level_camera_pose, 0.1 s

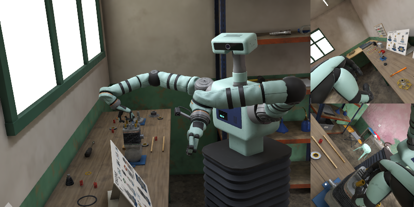R -205 663 1912, -1 100 0, 100 1 8, 12, tips 14 22 91, 14 57 92, 6 37 62. L 70 473 1020, -31 91 -28, 0 30 95, 13, tips 14 -21 91, 14 -57 91, 6 -36 62. Base. Camera 886, -2 28 96, 100 7 0
R449666728499600500600501508012t500500500i500500500m500500500 L518618505469591472500530595013t500500500i500500500m500500500 B500500500

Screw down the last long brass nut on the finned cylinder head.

R449666728500600501585500552013 L517618505469591472500530595013
